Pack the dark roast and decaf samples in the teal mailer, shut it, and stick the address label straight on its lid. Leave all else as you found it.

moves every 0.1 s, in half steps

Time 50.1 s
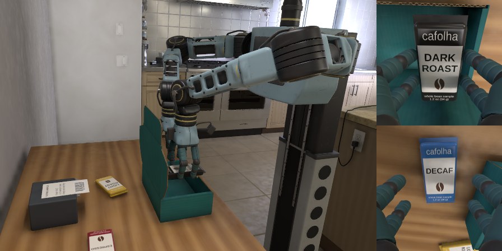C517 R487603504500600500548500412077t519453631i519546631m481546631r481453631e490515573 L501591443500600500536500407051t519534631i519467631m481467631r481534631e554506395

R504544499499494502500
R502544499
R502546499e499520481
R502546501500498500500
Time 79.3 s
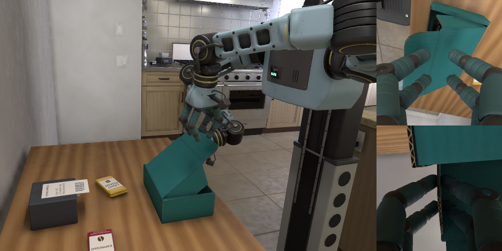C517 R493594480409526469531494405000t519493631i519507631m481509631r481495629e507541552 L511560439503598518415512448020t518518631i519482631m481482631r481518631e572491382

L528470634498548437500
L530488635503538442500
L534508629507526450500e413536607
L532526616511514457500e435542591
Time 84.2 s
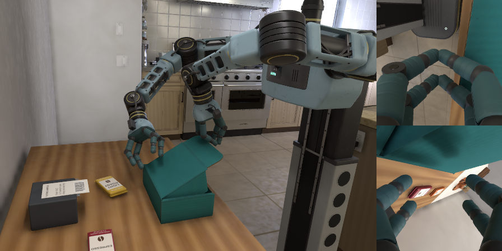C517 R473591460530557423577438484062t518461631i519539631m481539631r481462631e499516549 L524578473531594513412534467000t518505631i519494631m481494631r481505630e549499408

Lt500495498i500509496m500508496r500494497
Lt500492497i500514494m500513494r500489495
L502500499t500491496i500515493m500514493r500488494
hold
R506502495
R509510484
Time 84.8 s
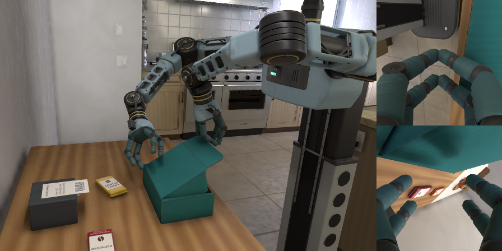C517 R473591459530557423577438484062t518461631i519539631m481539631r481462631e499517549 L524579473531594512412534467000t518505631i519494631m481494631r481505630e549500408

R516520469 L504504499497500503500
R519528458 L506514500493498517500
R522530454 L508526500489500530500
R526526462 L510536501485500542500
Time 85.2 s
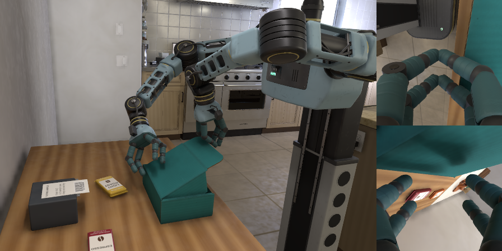C517 R475595454530557423577438484062t518461631i519539631m481539631r481462631e500520544 L524580474525596510410527466000t518505631i519494631m481494631r481505630e549498408

R525520472 L510544501482500547500e497464522
R519512485 L508548502481500549500e493462536
L504550501481500549500e489466549
L498552499484500547500e488476555
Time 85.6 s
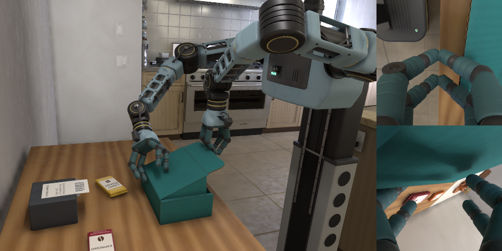C517 R477597450529557423577439484064t518458631i519539631m481539631r481462631e500521542 L525588474500600499407499464000t518504631i519494631m481494631r481504630e548492413

Rt501504500 L493552496484500545500e485486562
L486552492484500545500
Rt502507500 L476548489482500545500r500490495
Rt502508500 L467542486482500545500e484530545
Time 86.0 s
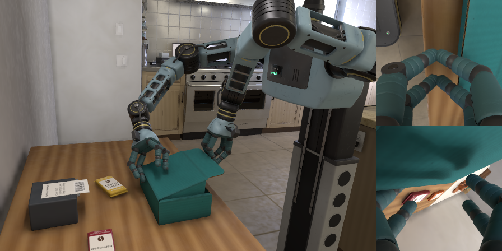C517 R477597450529557423578440484067t517455631i519539631m481539631r481462631e500522541 L524595473475596490410473466000t518502630i519492632m481492631r481503629e546490423

Rt502510500 L457536483483498543500e485544529
Rt502513500 L449526481485498542500e488556507
Rt503512500 L449514481487498538500e490554497
Rt501505500i500496500m500497500r500503500 L455500482488500534500e495550490
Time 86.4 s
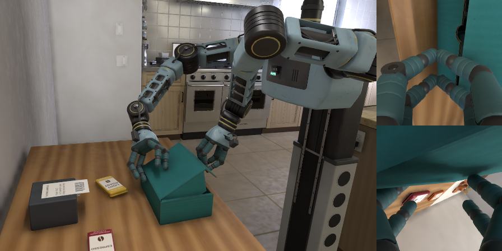C517 R477597450529557423578439485065t518459631i519541631m481539631r481462631e500522542 L518600471456588483417453468000t518502630i519492632m481492631r481503630e544498427

Rt500504500i500489500m500492500r500509500 L460492482489500530500e498538480
Rt499507500i500483499m500486499r500514499 L463486483491500524500e500532479
R508506502t500506500i500485500m500490499r500510499 L467486484492500520500e500524485
R506514502t500504500i500489500m500497500r500502500 L476494489492500519500e500526487
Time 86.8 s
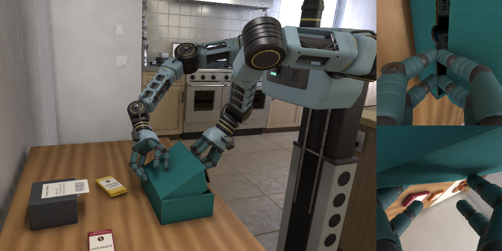C517 R477597450530556423577438484063t518460631i519539631m481529631r481472630e500522542 L511599468442579478426438472000t518503630i519492632m481492631r481503630e543503425

R506520502t500502500i500493500m500504500r500496500 L487500494493500517500e499528498
R506524502i500496500m500506501r500494501 L497504497496500513500m500515493e500532494
R506528500t501499500i500496500m500506500r500494500 L502504499
R506528500i500496500m500505500 L504502499e503528489
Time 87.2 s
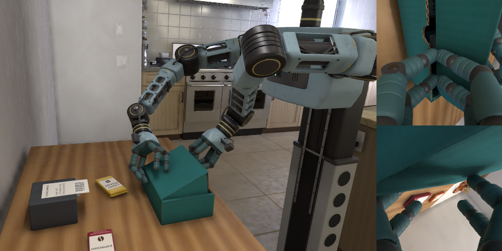C517 R477599451530556423577438484063t518461631i519540631m481532631r481469631e501524541 L510599468437574476431433474000t518503630i519492632m481493631r481504630e543507424

R507528498t501499500r500497500 L505500497e503522489
R506526500i500494500m500503500r500498500 L507500498e502518492
R507524498i500494500r500498500 L509494498501498498500e502506494
Ri500492501m500501500r500499500 L516486503503498490500e502494486
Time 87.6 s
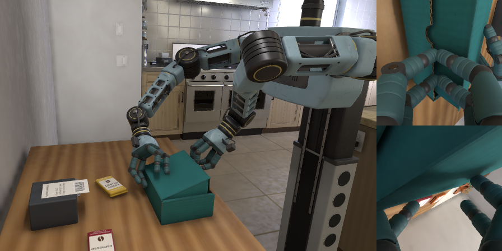C517 R477602451530556423576437484069t518459631i519545630m481536631r481465631e501526539 L511599468436573476432432474000t518503630i519492632m481493631r481503630e543510422

R507516498t500503500i500487501m500496500r500503500 L520470504506498479500
Rt500506500i500482500m500491499r500508499 L518450501513500462500
Rt500508499i500479499m500489499r500511499 L507438496517500451500
Rt500505499i500483499m500494499r500506499 L495440488521500444500
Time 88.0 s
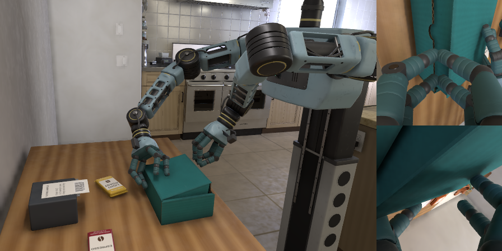C517 R477603451530557424577438484066t518461631i519544631m481530631r481470630e501526539 L513593469449584480422445470000t518504630i519493632m481493631r481504630e545505416

Rm500499500r500502500 L482450482524500440500
R506506500t501504500 L474460475525500439500
Rt501503501i500488500m500503501r500497501 L469472472524500440500
Ri500489500m500503501r500497501 L467490471523500446500t500493497i500514493m500514494r500490495
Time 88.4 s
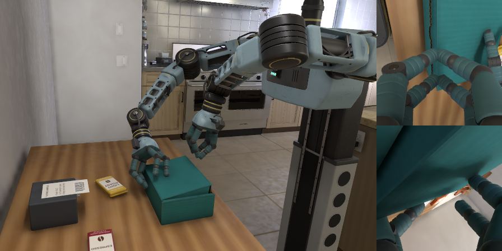C517 R477603450530557424577438484064t518461631i519542631m481529631r481472630e501526539 L511587466479597491409477465000t518504630i519493632m481493631r481504630e549502406

Rt500502500m500503500r500496500 L468512474520500454500t500498499i500506497m500506498r500498499
Ri500490500m500503500r500497500 L473534479t500499499m500505498r500499499
L481550488
Rm500502500 L492556493504502495500i500506497
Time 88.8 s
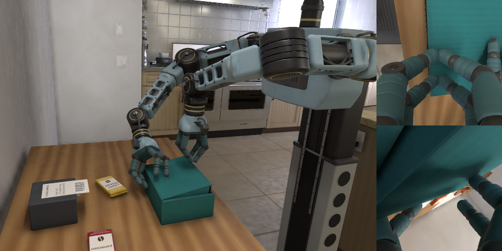C517 R477603450530557424577438484064t518461631i519542631m481532631r481469631e501526539 L506590462499600499407499464000t518505631i519493632m481493631r481506630e549508405

Ri500491500r500499500 L497554497t500498499e494530513
L501546498i500505498e494522513
Rt501501500 L502538499
Rm500501500 L502534499t500498499
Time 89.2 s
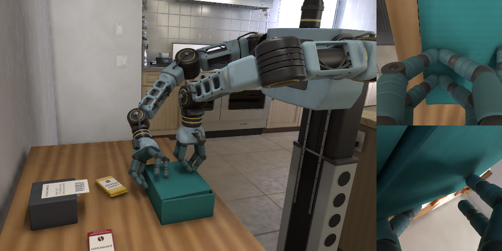C517 R478604450530557424577439484060t518462631i519538631m481533631r481468630e501526540 L506598462500600500406500465000t518506631i519493631m481493631r481506630e549512407

Rr500499500 L502528499m500504498
Li500504498
hold
Lt500496498i500508496m500507496r500494497
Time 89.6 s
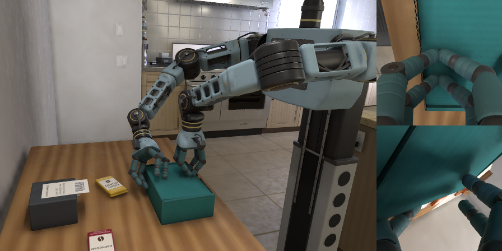C517 R478604450530557424577439484056t519461631i519534631m481533631r481468630e501527540 L506601462500600500406500465000t518505630i519493631m481494631r481506630e549513408

Lt500492497i500513494m500512494r500489495
Li500514494m500513494r500488495
Lt500492497
R496492507 L500494500m500513494
R485480516 L500480500
R475462534502498501500 L500456500
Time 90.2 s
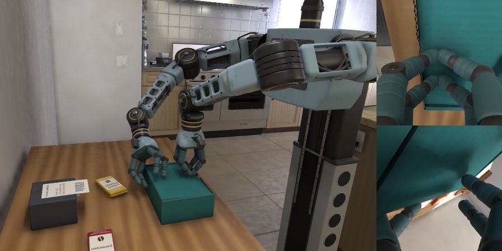C517 R476603451530557424577438484055t519462631i519534631m481533631r481468630e501526540 L505600462500600500406500465000t518505630i519494631m481494631r481505630e549513407

R472442552507494506500t500499500i500505500m500506500r500493500 L502432501t500491497i500515494m500514494r500488495
R480434561516484515500 L504420501
R493436558527470527500m500505500e489422524 L504420499t500491496i500515493
R502446549535460536500e493428510 L504430499r500488494
